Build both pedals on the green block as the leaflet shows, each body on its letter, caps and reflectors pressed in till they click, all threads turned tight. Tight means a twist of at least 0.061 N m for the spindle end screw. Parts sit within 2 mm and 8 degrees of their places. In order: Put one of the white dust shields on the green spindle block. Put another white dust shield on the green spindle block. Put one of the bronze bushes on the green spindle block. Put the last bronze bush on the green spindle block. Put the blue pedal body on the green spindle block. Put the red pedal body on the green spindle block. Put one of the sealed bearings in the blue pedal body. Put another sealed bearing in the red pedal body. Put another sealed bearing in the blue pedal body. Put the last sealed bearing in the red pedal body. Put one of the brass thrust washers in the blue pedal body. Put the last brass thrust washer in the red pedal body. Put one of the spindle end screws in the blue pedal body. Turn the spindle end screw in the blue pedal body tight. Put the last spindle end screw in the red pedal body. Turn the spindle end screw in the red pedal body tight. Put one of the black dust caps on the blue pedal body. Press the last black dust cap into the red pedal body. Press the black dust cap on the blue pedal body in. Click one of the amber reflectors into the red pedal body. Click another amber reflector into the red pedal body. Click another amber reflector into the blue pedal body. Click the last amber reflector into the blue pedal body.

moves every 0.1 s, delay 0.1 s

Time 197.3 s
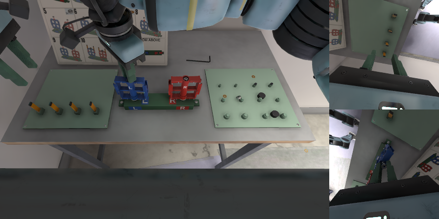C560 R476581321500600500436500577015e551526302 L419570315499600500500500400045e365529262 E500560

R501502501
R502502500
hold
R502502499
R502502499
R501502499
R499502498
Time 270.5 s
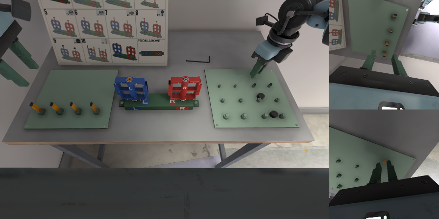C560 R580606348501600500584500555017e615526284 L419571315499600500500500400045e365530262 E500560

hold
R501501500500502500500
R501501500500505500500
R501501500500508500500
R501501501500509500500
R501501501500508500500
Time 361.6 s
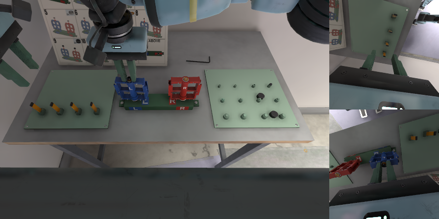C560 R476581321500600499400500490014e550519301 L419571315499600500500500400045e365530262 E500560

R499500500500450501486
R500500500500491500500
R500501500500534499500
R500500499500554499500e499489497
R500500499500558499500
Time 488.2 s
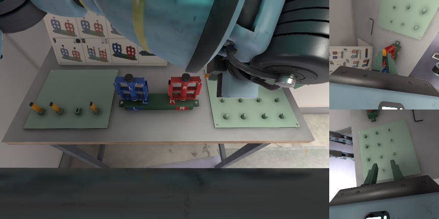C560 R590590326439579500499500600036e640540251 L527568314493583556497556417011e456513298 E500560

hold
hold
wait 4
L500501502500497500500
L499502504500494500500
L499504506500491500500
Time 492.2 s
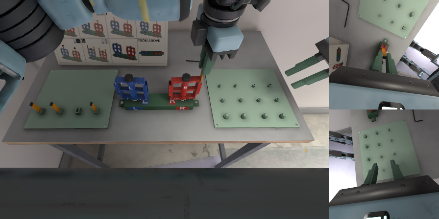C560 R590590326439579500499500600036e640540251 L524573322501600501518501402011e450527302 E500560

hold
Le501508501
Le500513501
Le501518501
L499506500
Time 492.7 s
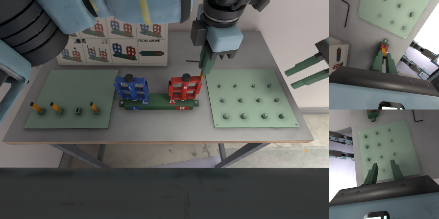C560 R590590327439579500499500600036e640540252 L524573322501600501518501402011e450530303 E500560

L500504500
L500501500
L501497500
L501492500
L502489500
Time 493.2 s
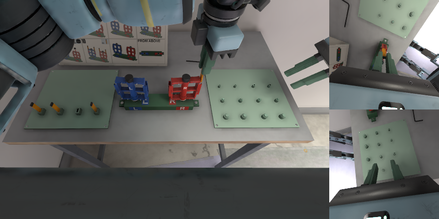C560 R590590327439579500499500600036e640540251 L524572322500600500518500402011e451532302 E500560

R500500500 L502489499503500501500e501485498
L502491498507500502500e503481498
L504492495514500504500
L505494492522501507500
L506497491527502509500
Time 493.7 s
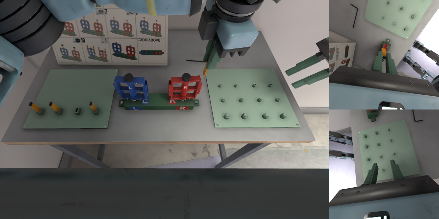C560 R590589326439579500499500600036e640539251 L526566320496599516518516403011e452524301 E500560

L506499491528501509500
L504501493523501507500e518490493
L502503496515501505500e511504498
L500504498508500502500
L499504500
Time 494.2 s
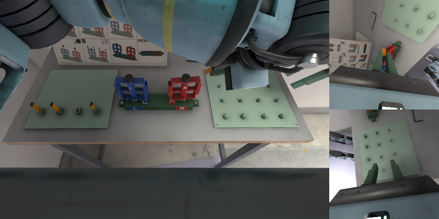C560 R590590327439579500499500600036e640540252 L528568317485583553511555417011e460519298 E500560

L499502501e501497499
L499502500e500496499
hold
hold
hold
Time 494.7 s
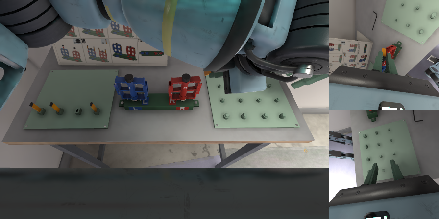C560 R590590327439579500499500600036e640540251 L527569317484583554511556418011e460518298 E500560

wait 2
L499502501500501502500
L497504501499502504500
L497506501499503504500
L497506501500503503500
L497506500500501502500
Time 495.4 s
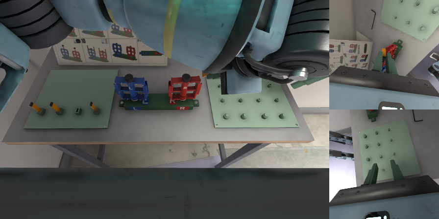C560 R590590327439579500499500600036e640540251 L526570317482582554506556417011e461518298 E500560

L497505500e498495499
L497505500
L498504500
L498504500
L499504500
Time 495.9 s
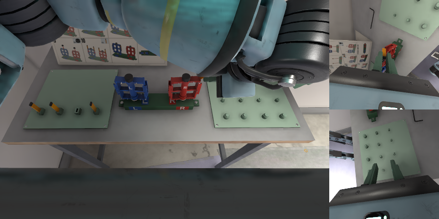C560 R590589326439579500499500600036e640539251 L525573317481582554505556417011e460517298 E500560

L500505500
L500505500e500497499
L500503500e501494498
L500502499
hold
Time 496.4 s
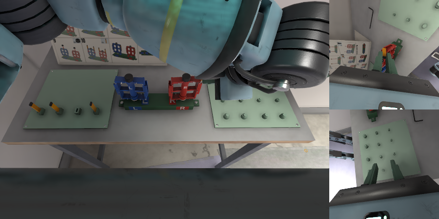C560 R590589326439579500499500600036e640540251 L525575317481582554505556417011e460517298 E500560

hold
hold
L499500500496500500500
L499500500492499499500
L499499502489498497500
L499498503486498497500
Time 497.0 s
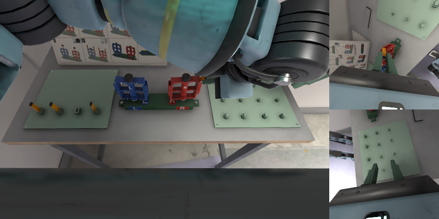C560 R590589326439579500499500600036e640539251 L525575317482585549506551414011e459517298 E500560

L499498504484498496500
L499499505484498496500
L499500506485499496500
L499500505485499496500
L499501505485498496500
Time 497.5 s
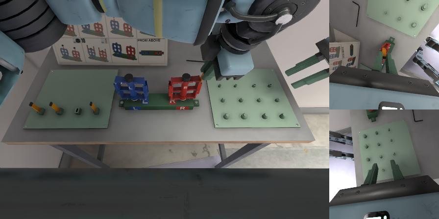C560 R590589326439579500499500600036e640539251 L525574319487596523511525404011e455522300 E500560

L499502505486498496500
L499503504488499496500
L499503502492499497500
L499503501496500499500
L499502500
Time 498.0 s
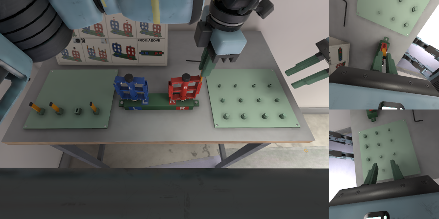C560 R590589326439579500499500600036e640539251 L524574322494600500515501401011e454527301 E500560

hold
hold
L499504500500502500500
L499506499500505500500
L499510499500508501500
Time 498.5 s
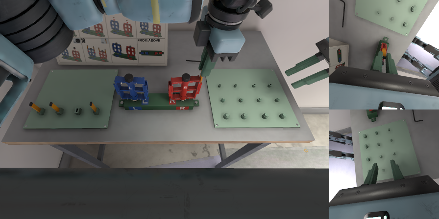C560 R590589326439579500499500600036e640539251 L524575322495600499512500401011e454527301 E500560

L500511499500510501500
L500509500500507500500
L500506500
L499503500
L499501500501500500510
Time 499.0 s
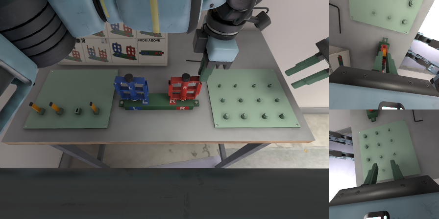C560 R590589326439579500499500600036e640539251 L524579321494600499501499400011e454529302 E500560

L499500500501500500507
L500500500
hold
hold
L500496500
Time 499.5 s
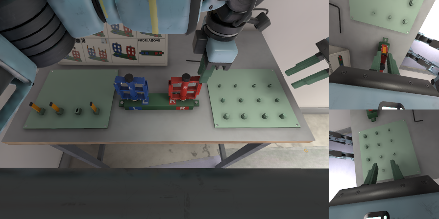C560 R590589326439579500499500600036e640539251 L524579321494600500501500400018e453530302 E500560

L500493500
L500491500
L500491500500500500482
L501494500
L503498500500500499500
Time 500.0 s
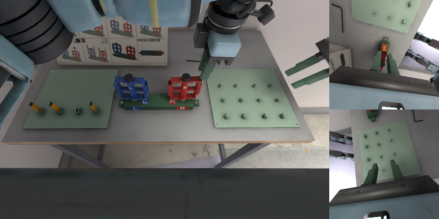C560 R590589326439579500499500600036e640539251 L524575321494600500501500400010e453528302 E500560

L506500500500501497500
L507501500500501495500
L505504500
L502506500
L501509500
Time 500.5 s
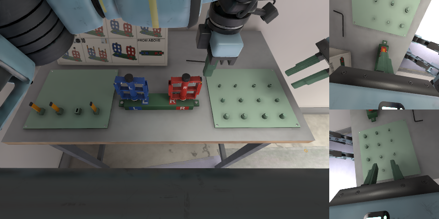C560 R590589326439579500499500600036e640539251 L527576321499600500500500400000e453529302 E500560

L500511500
L500511500
L500510500
L500508500
L499506500
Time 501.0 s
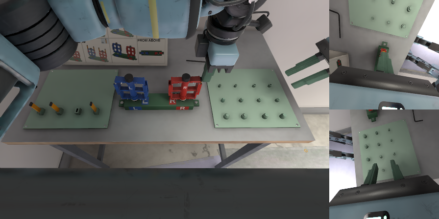C560 R590589326439579500499500600036e640539251 L527581321499600500500500400000e453531302 E500560

L499504500
hold
hold
hold
L500496500
L500493500
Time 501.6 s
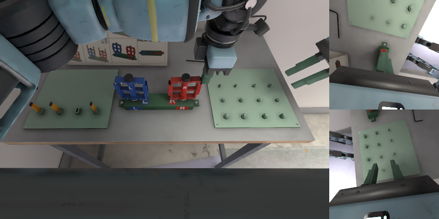C560 R590589326439579500499500600036e640539251 L527583321499600500500500400000e453532302 E500560

L500490500
L500489500
L499492500
hold
L499503500
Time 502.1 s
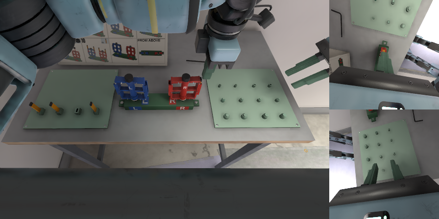C560 R590589326439579500499500600036e640539251 L526578321499600500500500400000e453530302 E500560

L500507500
L500510500
L500509500
L499511500499500500500
L499512500
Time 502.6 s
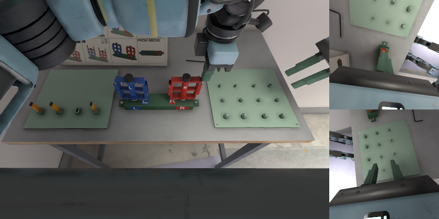C560 R590589327439579500499500600036e640540252 L527580322499600501500501400000e453531302 E500560

hold
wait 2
L499508500
L499504501
L498496501
L496488500500500500522
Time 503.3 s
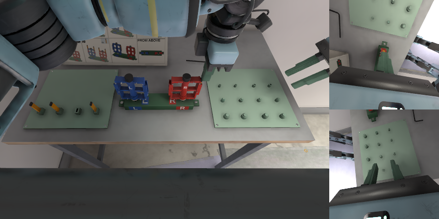C560 R590589326439579500499500600036e640540251 L527580321499600500500500400000e453531302 E500560

L489483498
L479484497
L465490496
L455495496
L450499495
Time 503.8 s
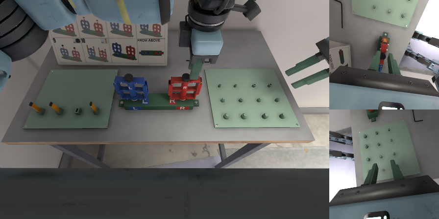C560 R590589326439579500499500600036e640539251 L515574320499600500500500400022e443528303 E500560

L448500494
L447500493
L447500493
L448500494499500500500
L448500494e451502483
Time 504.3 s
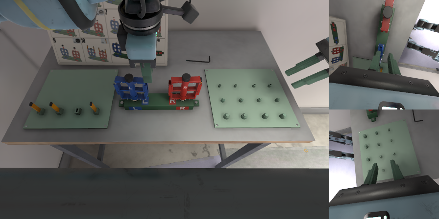C560 R590589326439579500499500600036e640539251 L487573317500600501500501400022e415529301 E500560

L448502494e453502480
L449506494e454504477
L451513494
L455520495
L461527496
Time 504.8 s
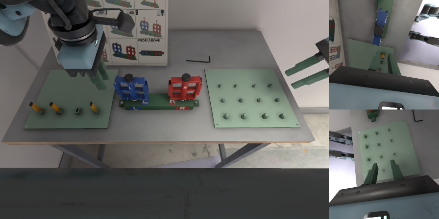C560 R590589326439579500499500600036e640540251 L459577313500600500500500400022e390532289 E500560

L468530496
L479526497
L488520498
L495512500
L498507500
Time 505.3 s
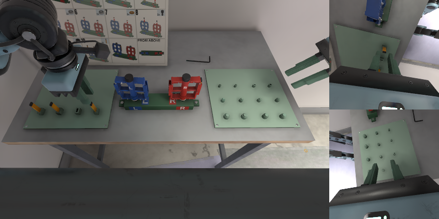C560 R590589326439579500499500600036e640540251 L447590312500600500500500400022e378540280 E500560

hold
L500501500
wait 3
L500502500
L501504500
L501507500
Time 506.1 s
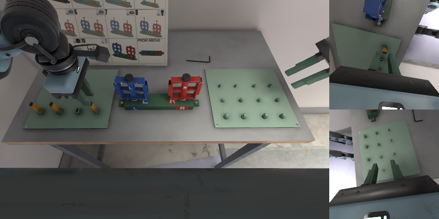C560 R590589326439579500499500600036e640540251 L446592312500600500500500400022e377541279 E500560

L501509500
L501509499
L500508500
L500507500500499500500
L500506500
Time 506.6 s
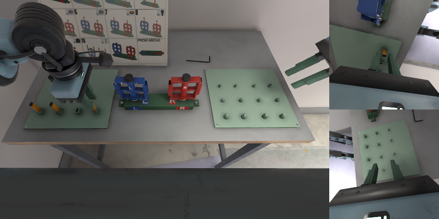C560 R590589326439579500499500600036e640540251 L447596312500600500500500400022e378543279 E500560

L500505500
L500503500
hold
hold
L500500500500500500478
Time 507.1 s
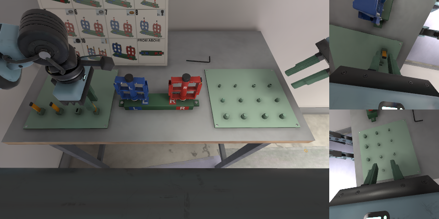C560 R590589326439579500499500600036e640540251 L447598312500600500501500400022e378544279 E500560

hold
hold
hold
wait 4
L500497500e498495499
L500494500
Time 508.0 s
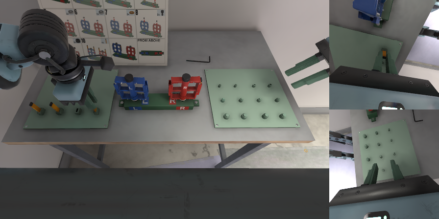C560 R590589326439579500499500600036e640540251 L447598312500600500501500400011e378544279 E500560

L500489500
L500486500
L500484500
L501484500
L504481501502500499500
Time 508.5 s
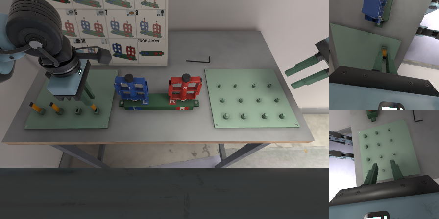C560 R590590327439579500499500600036e640540251 L447592312500600500501500400011e377540279 E500560

L508476501504500499500
L514468501507500499500
L521463502510500499500
L526462503511500499500e515477512
L529465503512500499500
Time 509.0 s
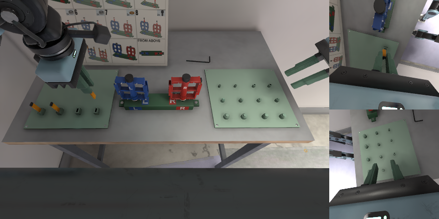C560 R590590327439579500499500600036e640540251 L453577312501599510501510401011e380534282 E500560

L534472502512499498500
L540480502512499498500
L544488502512500498500
L547494501513500499500
L548499501513500499500e543488519
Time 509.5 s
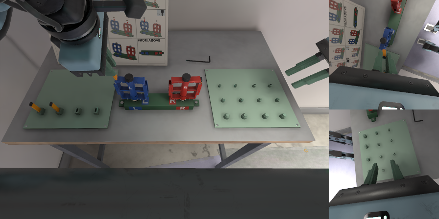C560 R590589326439579500499500600036e640539251 L472564313504595532503532405011e395524291 E500560

Re500497500 L548502501512500498500e545491517
L544504501512500498500
L539506501511500498500
L527509502508500499500
L517508502505500499500
